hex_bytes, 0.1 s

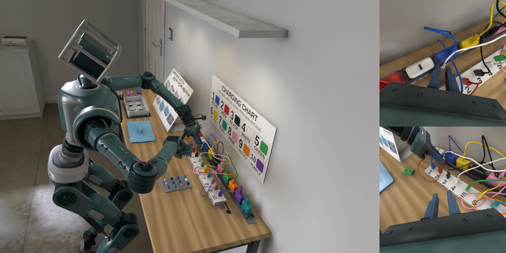R 30 799 1174, 26 68 69, 93 0 -36, 21. L 114 870 1361, 48 83 -28, -37 -10 -92, 14. Base. Camera 910, 3 49 87, 100 -6 0

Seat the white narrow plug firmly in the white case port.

800800800800800800CE9800800800800800800E00800800800
